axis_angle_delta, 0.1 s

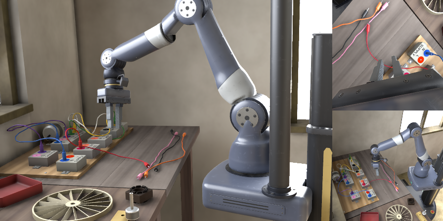R 514 79 130, -12 25 -96, 25 95 21, 24. Base. Camera -314 1203 458, 48 -86 -20, -88 -48 -4

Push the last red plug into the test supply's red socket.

position: -1.7 -0.4 -0.8; rotation: 0.22 0.87 -0.44 9.2
base: 0.0 0.0 0.0
